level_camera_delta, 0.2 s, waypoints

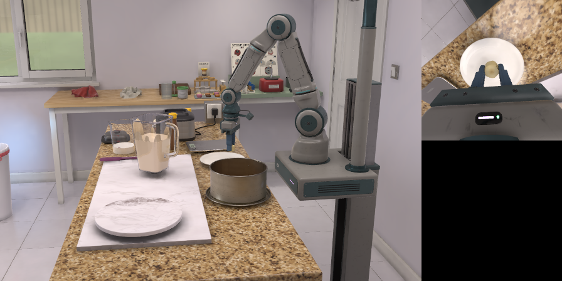R 83 590 1985, 0 100 0, -37 0 -93, 29. Base. Camera 669, 0 27 96, 100 1 0

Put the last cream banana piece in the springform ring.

R500449474500487500495 B500500500
